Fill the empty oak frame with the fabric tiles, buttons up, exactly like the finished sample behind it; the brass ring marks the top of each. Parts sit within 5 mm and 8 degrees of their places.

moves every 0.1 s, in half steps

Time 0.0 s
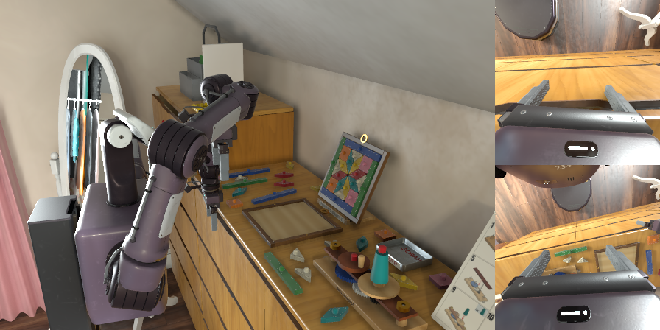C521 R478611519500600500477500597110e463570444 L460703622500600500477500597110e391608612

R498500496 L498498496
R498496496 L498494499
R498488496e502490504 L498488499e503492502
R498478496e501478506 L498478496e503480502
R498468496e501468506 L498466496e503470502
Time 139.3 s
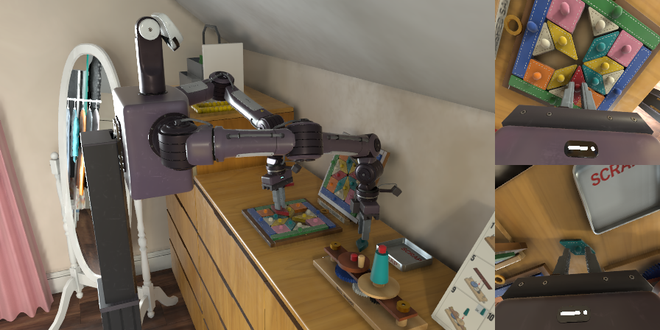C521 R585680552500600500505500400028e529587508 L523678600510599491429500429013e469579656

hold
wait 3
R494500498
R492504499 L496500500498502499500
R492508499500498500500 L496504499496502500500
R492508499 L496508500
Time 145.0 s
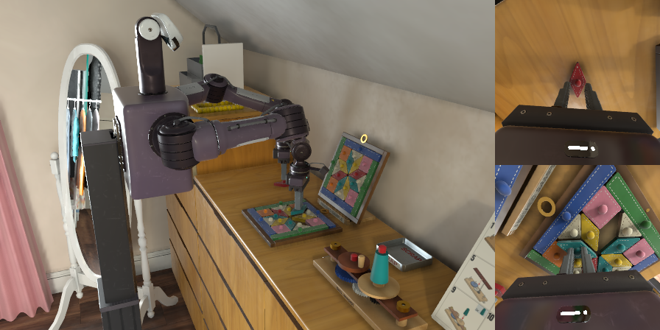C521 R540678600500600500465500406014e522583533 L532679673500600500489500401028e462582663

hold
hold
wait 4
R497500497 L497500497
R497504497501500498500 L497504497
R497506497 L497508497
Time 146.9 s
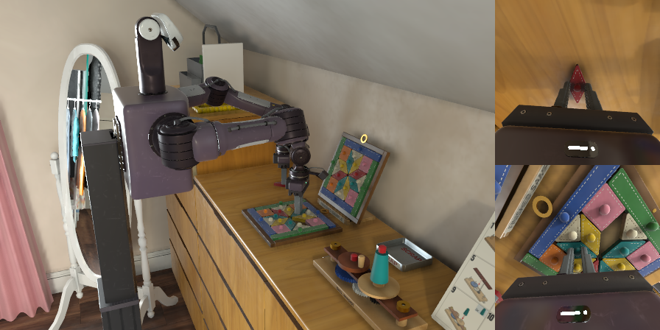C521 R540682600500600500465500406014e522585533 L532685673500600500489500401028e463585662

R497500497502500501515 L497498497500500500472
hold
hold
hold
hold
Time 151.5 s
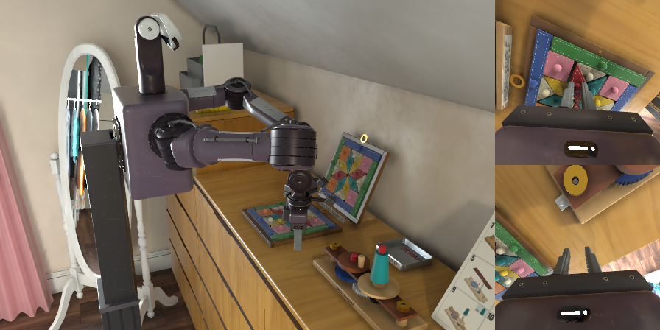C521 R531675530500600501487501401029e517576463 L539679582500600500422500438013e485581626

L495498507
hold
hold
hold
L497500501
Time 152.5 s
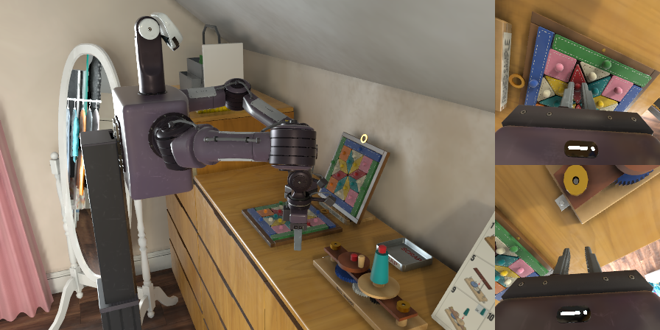C521 R531675530500600501487501401029e517576463 L539681584500600499422500438013e485581627

R496500500 L496508500
L497506503
L497506503
hold
L497502501
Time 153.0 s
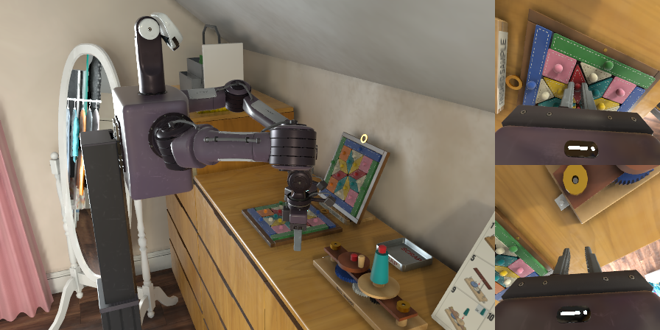C521 R531675530500600501487501401029e517576463 L539683584500600499422500438013e485583627

hold
R497498501
hold
hold
L496498500498500499515
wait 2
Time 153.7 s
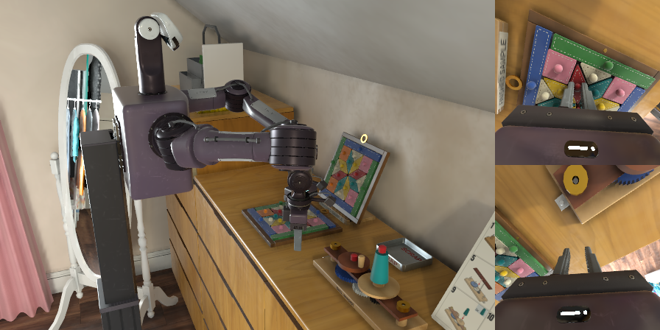C521 R531675530500600501487501401029e518576463 L539683584501600499422500438015e485583627

hold
hold
hold
hold
L497490503
L497478503
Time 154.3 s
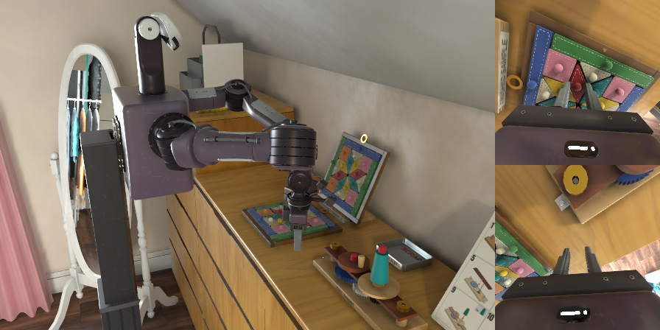C521 R531675530500600501487501401029e517576463 L539681584501600499422500438028e485582628

L497470501
L496468500
L495470502
L497478503
L497488501
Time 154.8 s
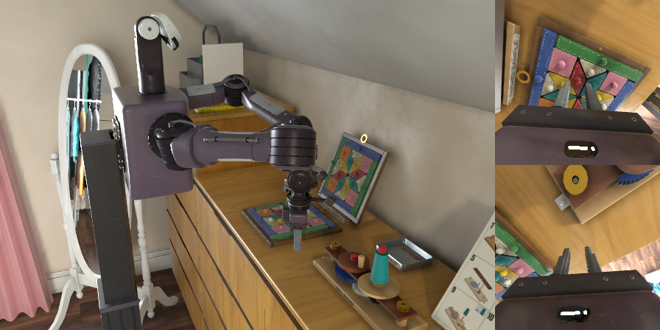C521 R531675530500600501487501401029e518576463 L539674584501600499422500438028e484578629

hold
hold
R497498501500498500540 L495500502500500500540
R497498501500498500540 L493500506500500500540
R496498500500500500540 L489498519500500500540
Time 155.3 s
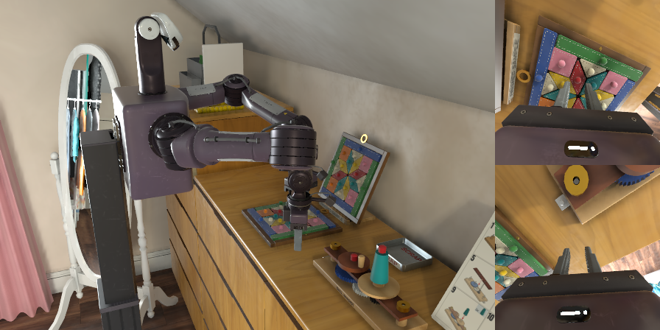C521 R531675530500600501488501401029e518576463 L539674585501600499422500438028e484578629

R495498502500500500540 L484498532500500500540
R497498503498500499540 L478498547500500500540
R497498503498500499540 L473498562500500500540
R497498501500500500540 L468498582500500500540
R496498500501500498540 L462500592500500500540e464488563
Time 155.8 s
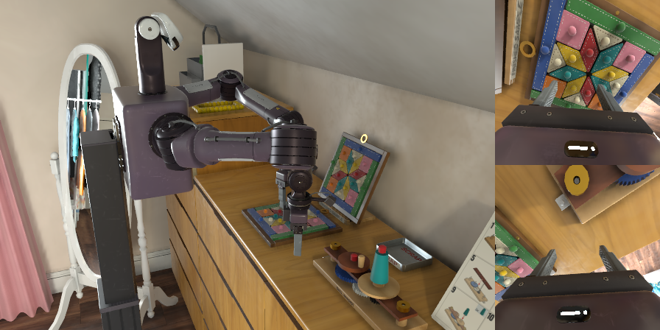C521 R531675530500600501488501401084e518576463 L533674599501600499422500438077e478576642

L456500601502500501533e457486565
R498498499500500500500 L454498607e450488567
L456498607
L456498607
L454498609
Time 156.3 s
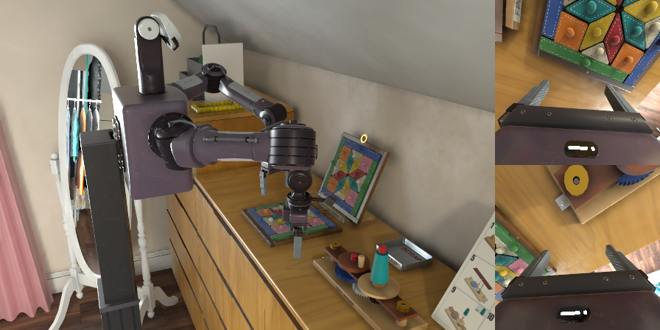C521 R531675530500600501488501401109e517576463 L520674631500600499422500438110e462573662

L456498607
R496498500 L456500607
L455498605
L459498594502500501500
L466498581
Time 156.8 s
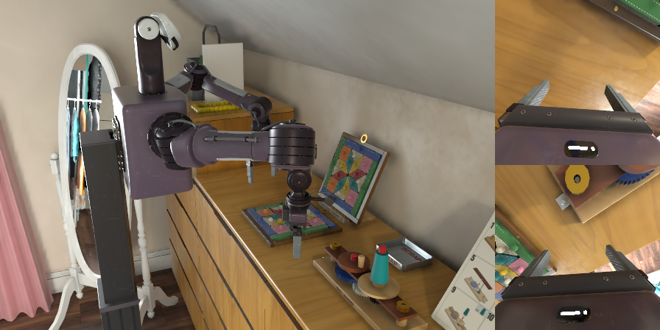C521 R531675530500600501488501401109e517576463 L508674659500600500422500438110e443573674

L474498565e471512515
L479500550
L484500532
L489498519
hold
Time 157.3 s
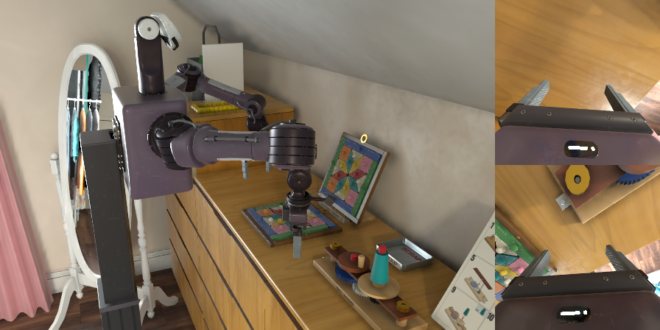C521 R531675530500600501488501401109e517576463 L504674670500600500422500438110e436574677

hold
L499500497
hold
L498498499
hold
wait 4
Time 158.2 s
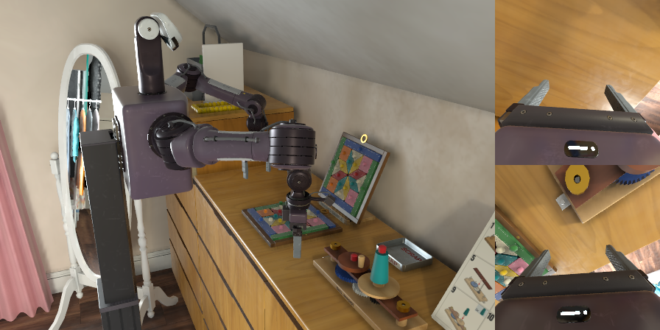C521 R531675530500600501488501401109e517576463 L504674670500600500422500438110e436574677

R500500496 L500498496
hold
hold
hold
R496498499
hold
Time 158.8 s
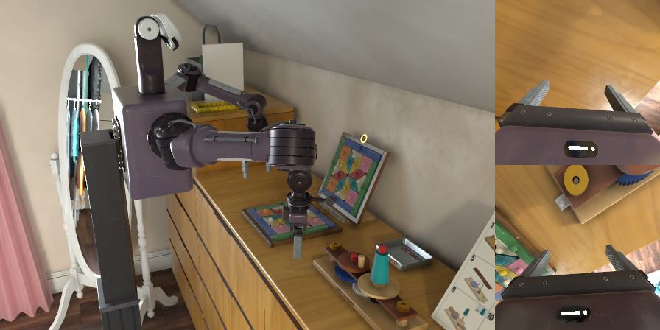C521 R531675530500600501488501401109e517577463 L504674669500600500422500438110e436574677

hold
hold
hold
hold
hold
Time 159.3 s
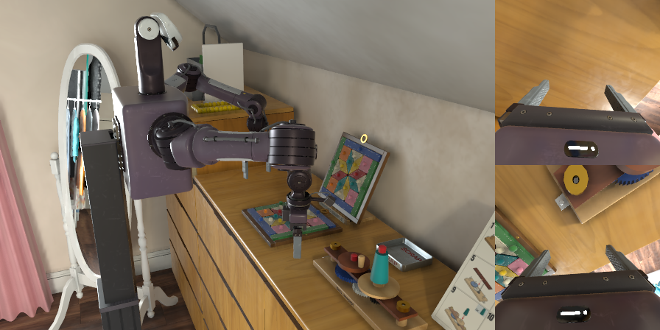C521 R531675530500600501488501401109e517577463 L504674669500600500422500438110e436574677

hold
hold
hold
hold
hold
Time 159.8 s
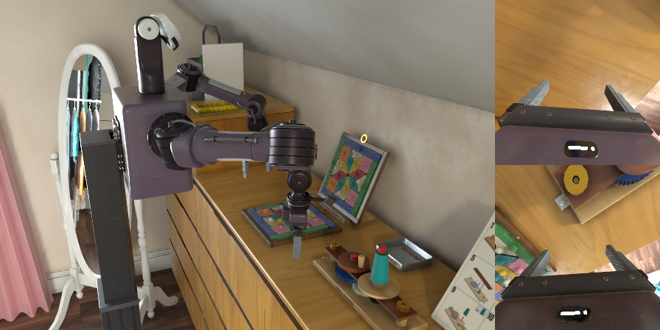C521 R531675530500600501488501401109e517577463 L504674670500600500422500438110e436574677

done
